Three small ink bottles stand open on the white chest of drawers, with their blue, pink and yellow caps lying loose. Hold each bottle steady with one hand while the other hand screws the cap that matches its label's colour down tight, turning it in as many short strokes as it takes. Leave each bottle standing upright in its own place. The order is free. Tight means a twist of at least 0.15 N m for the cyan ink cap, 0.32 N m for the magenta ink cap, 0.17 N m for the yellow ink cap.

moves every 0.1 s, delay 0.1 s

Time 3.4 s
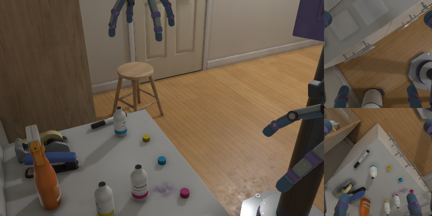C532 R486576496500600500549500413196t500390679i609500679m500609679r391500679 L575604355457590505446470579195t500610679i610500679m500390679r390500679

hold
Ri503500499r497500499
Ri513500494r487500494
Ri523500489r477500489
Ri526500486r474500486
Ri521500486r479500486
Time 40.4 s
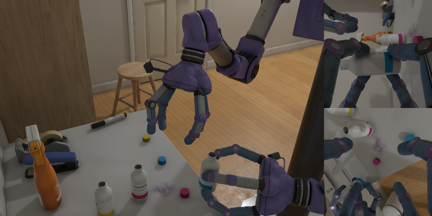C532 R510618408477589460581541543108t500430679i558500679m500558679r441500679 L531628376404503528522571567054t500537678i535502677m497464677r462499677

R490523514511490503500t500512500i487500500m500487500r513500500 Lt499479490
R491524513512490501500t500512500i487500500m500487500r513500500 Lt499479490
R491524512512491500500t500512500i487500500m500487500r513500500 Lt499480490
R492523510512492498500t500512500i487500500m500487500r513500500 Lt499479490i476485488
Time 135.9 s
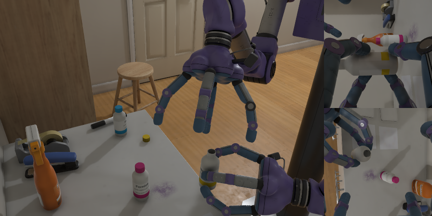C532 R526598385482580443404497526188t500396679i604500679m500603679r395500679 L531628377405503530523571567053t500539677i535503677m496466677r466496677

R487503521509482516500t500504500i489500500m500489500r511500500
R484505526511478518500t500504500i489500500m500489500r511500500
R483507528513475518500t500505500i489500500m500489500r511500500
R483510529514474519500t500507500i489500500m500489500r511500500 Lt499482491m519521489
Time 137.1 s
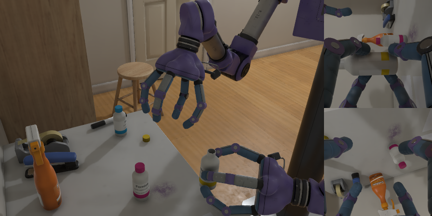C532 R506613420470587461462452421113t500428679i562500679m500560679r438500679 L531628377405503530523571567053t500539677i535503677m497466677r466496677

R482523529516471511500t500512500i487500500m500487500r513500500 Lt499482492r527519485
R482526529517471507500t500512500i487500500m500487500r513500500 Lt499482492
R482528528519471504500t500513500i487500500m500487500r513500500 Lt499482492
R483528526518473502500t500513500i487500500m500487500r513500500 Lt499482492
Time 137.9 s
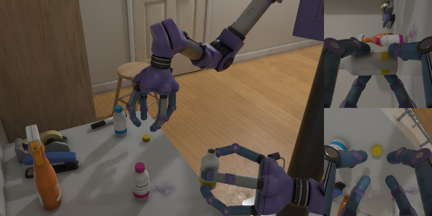C532 R491636444481597484545494411052t500462679i534500679m500534679r465500679 L531628377405503530523571567053t500539677i535503677m497466677r466496677

R498504503t500501500i498500500m500499500r502500500 Lt499482492
Rt500503499i495500498m500496498r504500498 Lt498482492
Rt500510497i488500495m500489495r511500495 Lt498482492
Rt500503501i502500501m500502501r498500501 Lt498482492
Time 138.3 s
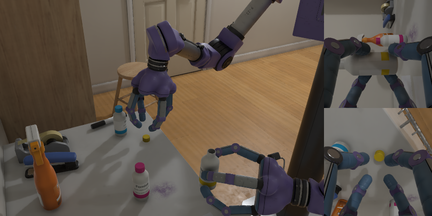C532 R491637446482597486550496413045t500465678i530500678m500529678r470500678 L531628377405503530523571567053t500539677i535503677m497466677r466496677

R499503499501500499500t500501500i497500499m500497499r504500499 Lt498482492
R498506499503500497500t500497502i508500503m500508503r493500503 Lt498482492
R497510498505500494500m500505502r495500502 Lt498482492
R497514497507500492500 Lt498482492
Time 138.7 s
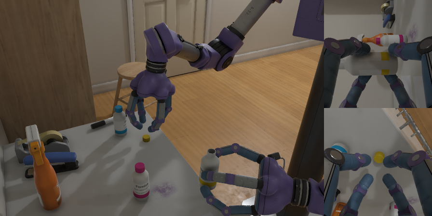C532 R490639445484598488550497413038t500469678i526500677m500526676r473500676 L531628377405503530523571567053t500539677i535503677m497466677r466496677

R497517496507500491500 Lt498482492
R497517497506500492500i501500501 Lt498482492
R497515499505500495500 Lt498482492
R499513499503500497500 Lt498482492
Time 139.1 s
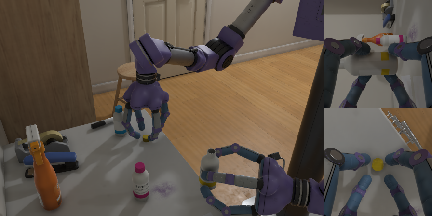C532 R489646445498600498549499413043t500468679i532500679m500531678r468500679 L531628377405503530523571567053t500539677i535503677m497466677r466496677

R500509499 Lt498482492
R499506500 Lt498482492
R500503500500500500500 Lt498482492
R500501500 Lt498482492
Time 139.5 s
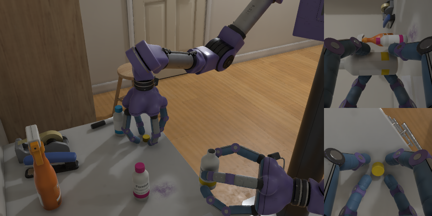C532 R489650444500600500550500413044t500468679i532500679m500531678r468500679 L531628377405503530523571567053t500539677i535503677m497466677r466496677

Lt498482492
Lt498482492
Rt500503500i496500500m500497500r503500500 Lt498482492
Rt500511500i488500500m500489500r511500500 Lt498482492
Rt500511500i488500500m500489500r511500500 Lt498482492
R500501500t500504500i497500499m500498499r503500499 Lt498482492
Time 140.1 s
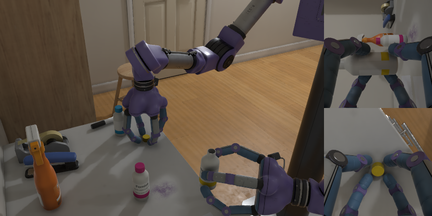C532 R489650444500600500549500413031t500475679i525500679m500525679r474500679 L531628377405503530523571567053t500539677i535503677m497466677r466496677

Rt500507497i489500495m500489495r511500495 Lt498482492
Rt500513493i480500489m500480490r520500490 Lt498482492
Rt500519489i472500483m500472484r528500484 Lt498482492
Lt498482492
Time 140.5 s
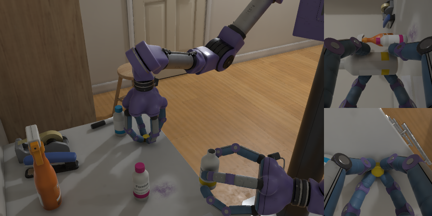C532 R489650444500600500549500413019t500481677i519500677m500519677r480500677 L531628377405503530523571567053t500539677i535503677m497466677r466496677

Rt500517490i474501484 Lt498482492
R500494500499499502500i475501485m501476485r525500485 Lt498482492
R501487499497498504500t500516491 Lt498482492
R505481496495494507500 Lt498482492
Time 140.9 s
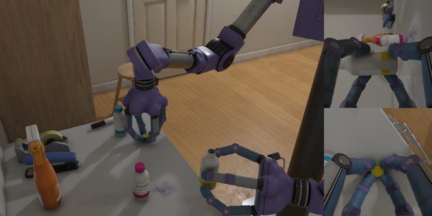C532 R489648444498600499550500414018t500481677i518499677m500518677r481500677 L531628377405503530523571567053t500539677i535503677m497466677r466496677

R508478492493488511500 Lt498482492
R512478486491480515500 Lt498482492
R515479482491475517500t500515491i476501485m501477486r524499485 Lt498482492
R518481479492471519500 Lt498482492
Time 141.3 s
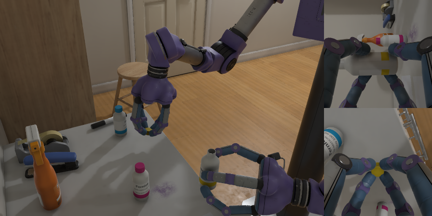C532 R492640440484598488564501423018t500481677i518499677m500518677r481500677 L531628377405503530523571567053t500539677i535503677m497466677r466496677

R519482477494470520500 Lt498482492
R519482476497469519500 Lt498482492
R519481474500468518500 Lt498482492
R519480473505467516500 Lt498482492
